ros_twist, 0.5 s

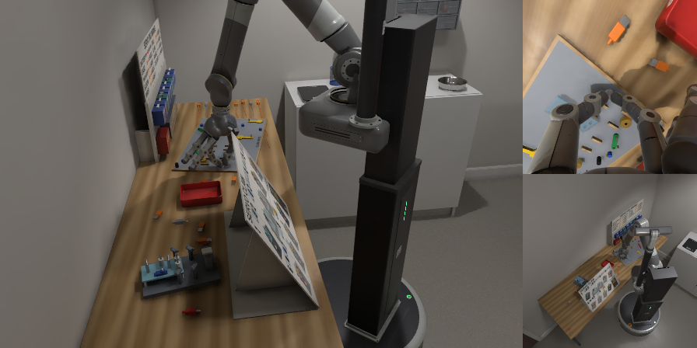R 440 210 897, 3 9 -100, 38 92 9, 2, tips 0 -15 176, 30 124 157, 0 11 179, -30 124 157. Base. Camera -486 1220 1611, 52 -70 -50, -81 -58 -4

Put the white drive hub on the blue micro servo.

twist: {linear: {x: 0.000, y: 0.000, z: 0.033}, angular: {x: 0.00, y: 0.00, z: 0.00}}
gripper: {position: 0.000}
thumb: {thumb_x: 0.000, thumb_y: 0.015, thumb_z: -0.004}
index: {index_x: 0.000, index_y: -0.025, index_z: 0.018}
middle: {middle_x: 0.000, middle_y: -0.017, middle_z: -0.005}
ring: {ring_x: 0.000, ring_y: -0.024, ring_z: 0.019}
cmd_vel: {linear: {x: 0.000, y: 0.000}, angular: {z: 0.000}}
